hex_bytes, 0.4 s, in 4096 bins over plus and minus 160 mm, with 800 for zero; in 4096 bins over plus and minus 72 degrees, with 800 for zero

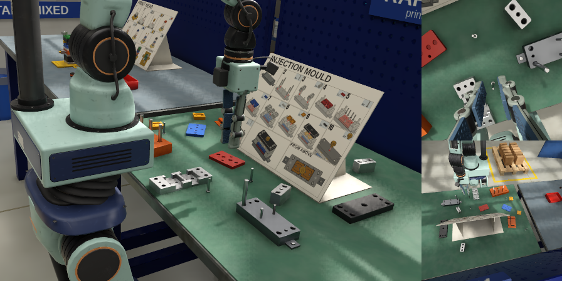R 77 406 999, 0 100 -1, 46 -1 -89, 23. Base. Camera 548, 3 39 92, 100 -8 0

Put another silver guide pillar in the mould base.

7AF2BA8048017FB89FD54800800800
